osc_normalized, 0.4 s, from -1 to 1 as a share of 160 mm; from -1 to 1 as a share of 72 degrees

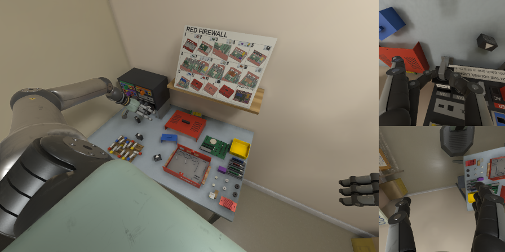R 384 -270 1329, 0 0 -100, 0 100 0, 126, tips 0 -75 145, 23 74 147, 0 74 147, -23 74 147. L 500 665 1007, 47 -17 -87, 3 98 -17, 6, tips 0 13 144, 23 -83 143, 0 -10 146, -23 -79 144. Base. Camera 118 45 1654, 53 36 -76, 56 -83 0

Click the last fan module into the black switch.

[0.000, 0.000, 0.000, 0.000, 0.000, 0.000, -1.00, 0.000, 0.000, 0.000, 0.000, 0.000, 0.000, 0.000, 0.000, 0.000, 0.000, 0.000, 0.000, 0.094, 0.005, 0.004, 0.015, -0.010, -0.005, 1.00, 0.000, 0.000, 0.000, 0.000, 0.000, 0.000, 0.000, 0.000, 0.000, 0.000, 0.000, 0.000, 0.000, 0.000, 0.000]
